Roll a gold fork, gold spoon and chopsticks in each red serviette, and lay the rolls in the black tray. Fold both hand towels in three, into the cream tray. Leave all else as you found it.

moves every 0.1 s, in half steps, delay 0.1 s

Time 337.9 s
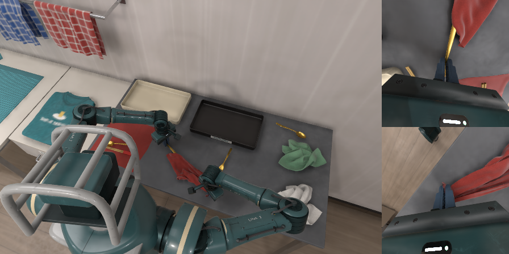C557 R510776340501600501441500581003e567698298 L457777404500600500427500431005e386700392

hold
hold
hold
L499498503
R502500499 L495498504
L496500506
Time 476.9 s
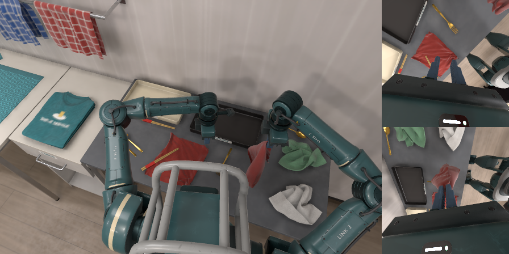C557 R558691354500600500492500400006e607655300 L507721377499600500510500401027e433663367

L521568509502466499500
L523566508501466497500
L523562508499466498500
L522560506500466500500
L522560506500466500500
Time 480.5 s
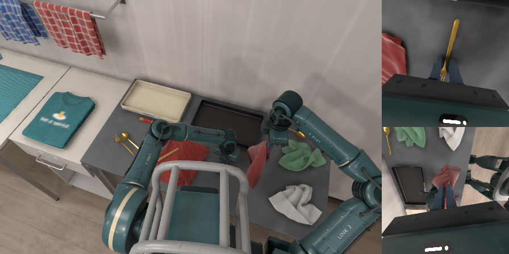C557 R558691354500600500492500400006e607655300 L529781381500600500589500454014e462694369

L500500500500500500496
hold
L500500500500500500497
hold
hold
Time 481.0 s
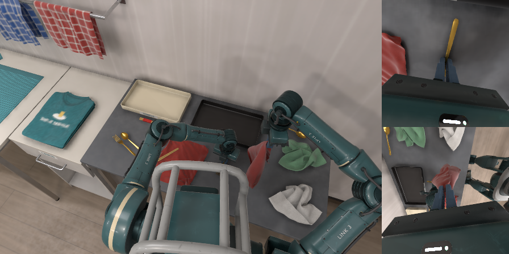C557 R558691354500600500492500400006e607655300 L529781381500600500589500454005e462694369

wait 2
L498482501
L494462502
L493456503
L490458502
L482466503500502500500
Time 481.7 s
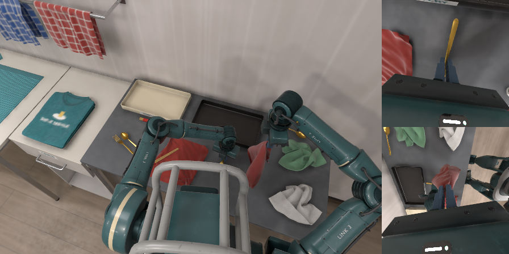C557 R558691354500600500492500400006e607655300 L528774382500600500589500454005e460691370

L474476504500506500500e472476505
L464480501500512500500e465476505
L453480501500520500500e453480506
L441482502500524500500e444482505
L432482501498528501500
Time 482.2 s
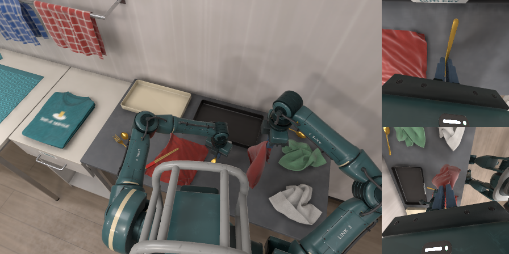C557 R558691354500600500492500400006e607655300 L516767382500600500581500442005e447683371

L424484498499532503500
L422486498501534502500
L418488500500534500500
L414490499498534501500e419488485
L411492498498536501500e417488479
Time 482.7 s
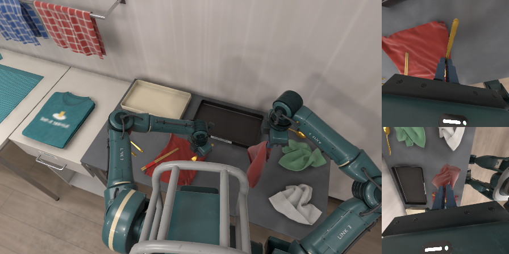C557 R558691354500600500492500400006e607655300 L497763382500600500562500421005e430681370

L414492499500534500500e421492475
L418496500501532502500e427496473
L420498499501530502500e430500469
L421500501500528500500e433502466
L419502502498526501500
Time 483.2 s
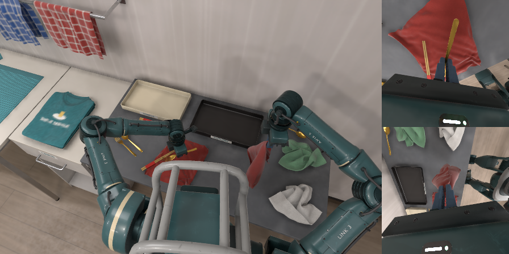C557 R558691354500600500492500400006e607655300 L472762382500600500532500405005e405679361

L415504503498528501500
L411508503501530502500
L407510504501530502500
L405510503500530500500
L405512503500530500500
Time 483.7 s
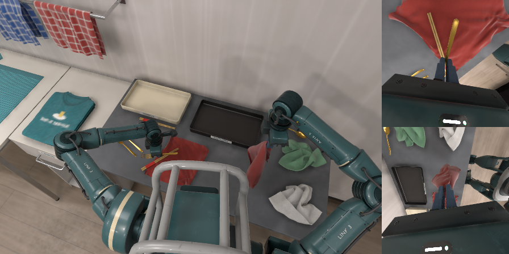C557 R558691354500600500492500400006e607655300 L447764382500600500505500400005e386683346

L405514503500530500500
L407516504501528502500
L412516505501526502500
L417516502500524500500
L421516501500522500500
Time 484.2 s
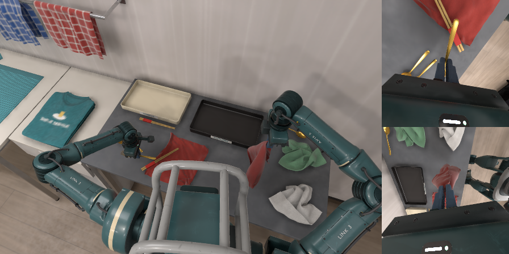C557 R558691354500600500492500400006e607655300 L424768383500600500482500402005e376687333

L432516501501518502500
L441516502501514502500
L451516502500510500500
L461516500500506500500
L474516499
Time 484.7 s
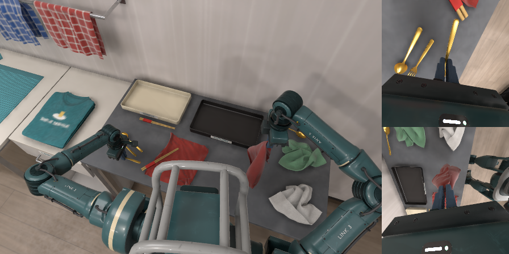C557 R558691354500600500492500400006e607655300 L407773383500600500468499405005e371690323

L480518499
L482520498
L484520498
L488518498
L488518498
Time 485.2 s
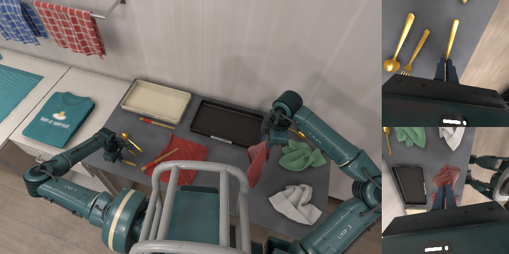C557 R558691354500600500492500400006e607655300 L402778383500600500468499405005e371690322

L491516499
L494512500
hold
hold
hold
L500500500500502500514
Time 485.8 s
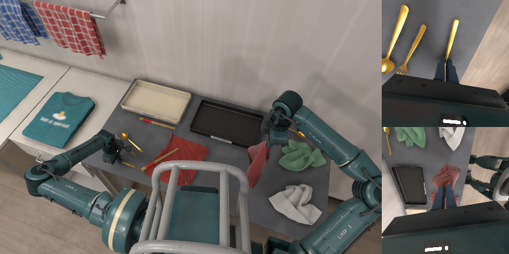C557 R558691354500600500492500400006e607655300 L401780382500600500468499405005e371690323

L500500500500502500507
hold
hold
L500500500500500500510
hold
hold
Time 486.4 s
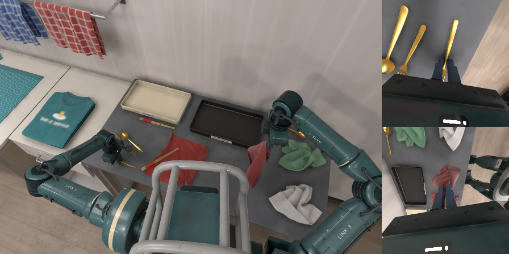C557 R558691354500600500492500400006e607655300 L401780382500600500467500406021e371690323

hold
L501488497500500500504
L507464495
L509444496502500499504
L511434496
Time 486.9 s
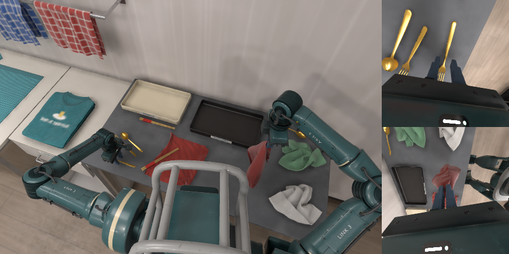C557 R558691354500600500492500400006e607655300 L402775382500600500467500406030e371690321

L509448496
L506476498
hold
hold
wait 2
R500500500500486500500 L511494500497500499500
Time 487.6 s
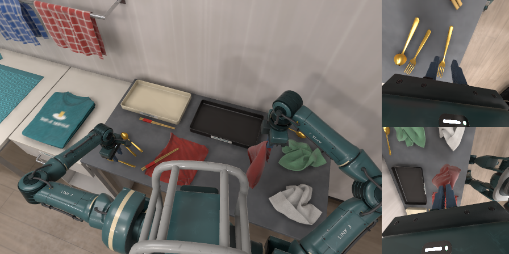C557 R558691354500600500492500400006e607655300 L403767381500600500467500406030e369690317

R498500501500470500500 L523488498499500496500
R498500501500466500500 L529482497499500496500
R498500501500466500500 L530480495499500496500
R496500501500466500500e497496499 L533480496498500494500
R496500501500464500500e494486496 L536480494498500494500
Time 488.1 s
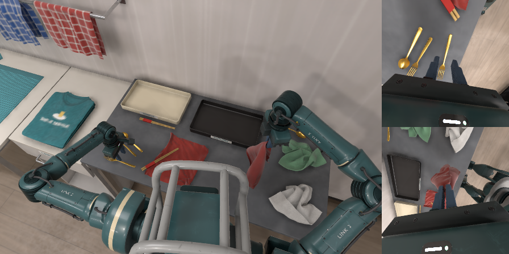C557 R557691355500600500516500401005e607656301 L409763381502600499467500406030e370690319

R496498500500464500500 L536478494498500494500
R497500499500466500500 L538476494497500493500
R498500501500466500500 L541476495497500493500
R499500503500466500500 L541476495498500494500
R496500501500466500500 L541476495498500494500
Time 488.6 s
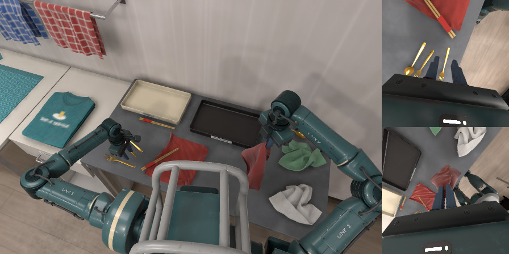C557 R556691355500600500551500414005e606656302 L420756379509600497467500406030e371689322

R496500500500466500500 L543474494497500493500
R496500501500466500500 L543474494497500493500
R496500501500466500500e496492500 L543474494497500493500
R498500501500468500500e495484493 L545474493497500493500
R497500499500468500500 L545476493497500493500
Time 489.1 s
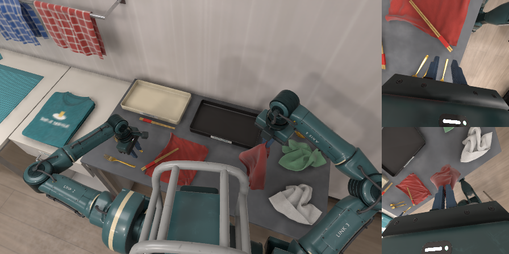C557 R555691355500600500574500433005e606656302 L431750378514599495467500406030e372688325

R496500501500466500500 L545476493496500491500
R496502501500466500500 L543476494496500491500
R496500501500466500500 L543476494497500493500
R496500501500466500497 L543478494497500493500
R496500501500466500500 L543478494496500491500
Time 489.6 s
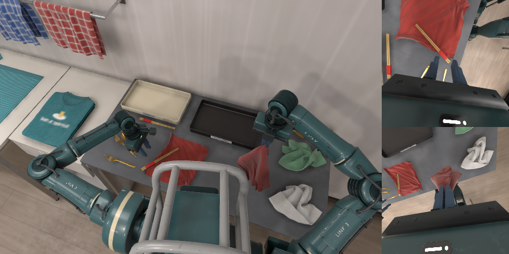C557 R554691355500600500591500459002e605656303 L443743376522597492467500405030e375687330

R496500501500466500500e496490500 L543480494496500491500
R496500501500466500500e495480493 L543480494498500490500
R496498500500468500500 L543478494497500488500
R496500500500468500500 L545478493495500487500
R496502501500466500500 L545478495496500489500
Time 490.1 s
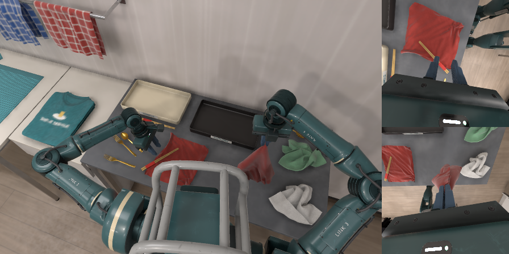C557 R553691355500600500600500490002e604654303 L455737375531595490467500405030e378685335

R496500501500466500500 L545478495496500489500e516486519
R496498501500468500500 L547478494495500487500e510486515
R496500501500468500500 L547476494497500486500e513490516
R496500501500468500500 L546478492495500487500
R496500501500466500500e496494500 L546480492495500487500
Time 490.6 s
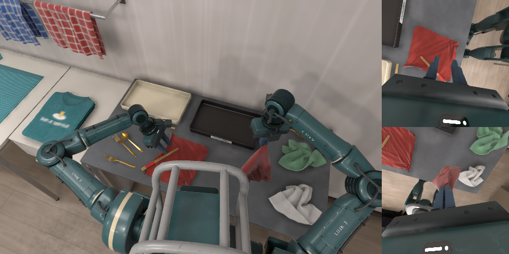C557 R552691356500600500597500524002e604656305 L469731373542590486467500405030e382681341

R496500501500466500500e493484494 L547480494494500485500
R496500500500468500500 L545478493494500485500
R496500500500468500500 L545480493497500486500
R496500501500466500500 L545482495497500486500
R496500501500468500500 L545482493495500487500
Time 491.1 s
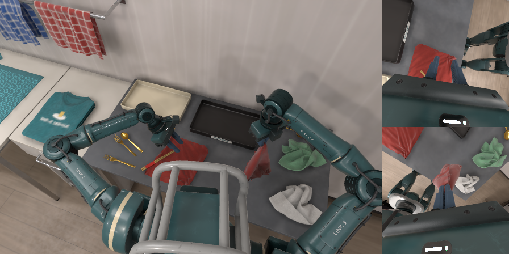C557 R551691356500600500586500551002e603655304 L480726372552583482467500405030e385681345

R496500501500468500500 L542484492495500487500e514492514
R494500502500466500500 L542484492495500487500
R494500500500466500500e496492500 L542484492496500489500
R496500500499468498500e493482494 L540488493497500488500
R496498501500466500500 L538490492497500488500
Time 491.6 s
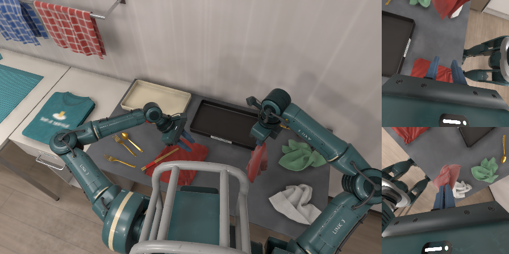C557 R550691356500600500566500575002e602655306 L492721370561576478467499405030e390679350

R496498501500466500500 L537490490496500491500
R498502501500466500500 L537492490496500491500
R496502501500466500500 L537492490496500491500
R496500500500464500500 L534492489496500491500
R496498500500462500500e497498503 L534492489496500491500
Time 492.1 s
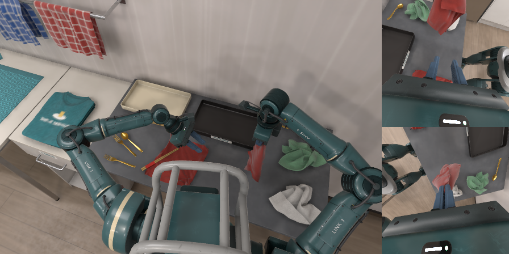C557 R549691357500600500538500592002e602655306 L503719367568569476467500406030e394680354

R496500501500462500500e495486498 L536494488498500490500
R494500502500462500500 L537494490498500490500
R494500500500462500500e496496501 L535494491496500491500
R496500501500462500500 L535494491497500493497
R496500501500462500500 L534494489497500493500
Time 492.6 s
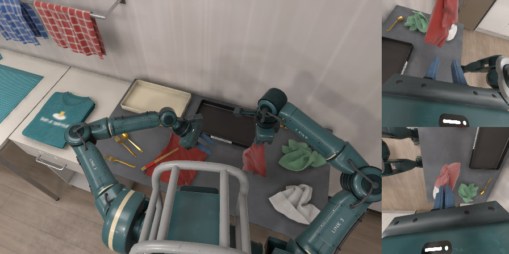C557 R548691357500600500503500600002e601654306 L512717364574562474467500406030e399681357

R496500501500464500500 L534496489497500493500e522498513
R496500500500464500500 L531496490497500493500e517498511
R496500500499464498500 L529496491497500493500e517504511
R496500501499464498500e496492500 L529494491497500493500e517502511
R496500501500466500500e496486495 L527496492497500493500
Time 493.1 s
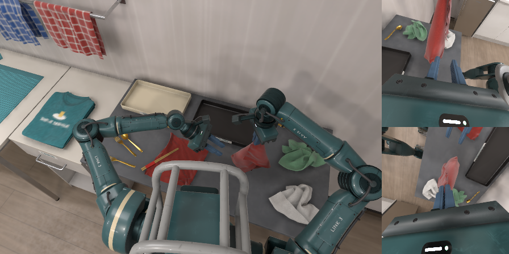C557 R546691357500600500465500594002e600655308 L522716361578555472467499406027e406681361

R498498501500468500500 L525496492
R497500499500468500500 L523498493498500494500
R498500501498470501500 L519498495
R498500501498474501500 L514498497499500496500
R498500501500486500500 L508498499
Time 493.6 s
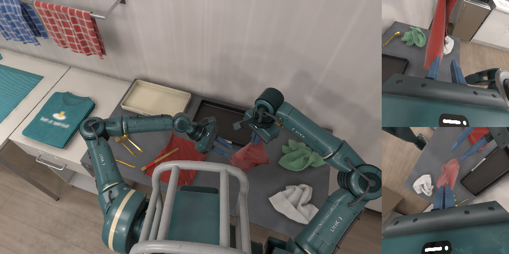C557 R546691357500600500439500579002e600655308 L528715359581551471467499406027e410682364

hold
hold
hold
R500500500500514500500 L500498500500500500497
R500500500500528500500e500490494 L502498499
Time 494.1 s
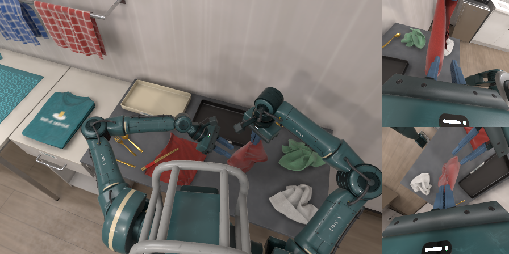C557 R546691357500600500436500577002e600655308 L529715359581550471467499406027e410682364

R500500500500534500500 L502498499
R500500500500534500500 L503498501
R500500500500534500500 L503496501
R500500500500534500500 L503496501
R500500500500534500500 L502496499
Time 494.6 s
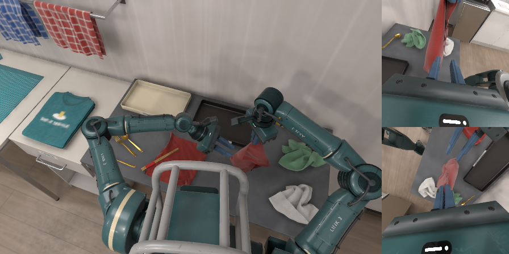C557 R546691357500600500461500592002e599653307 L530714359581550471467499406024e410682364

R500500500500534500500 L504498499
R500500500500532500500 L504498500
R500500500500530500500 L503498501500500500497
R500500500502528499500 L502498499
R500498500502524499500e499488492 L502498499
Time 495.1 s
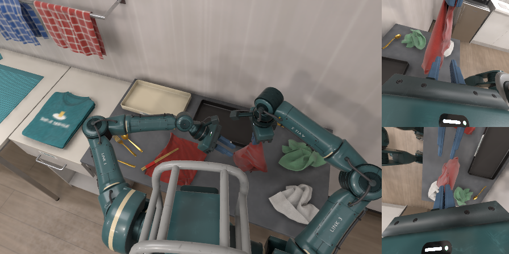C557 R546691357500600499492501600002e599652307 L530713360581550471467499406021e411681364

R500498500500514500500
R500500500
hold
hold
hold
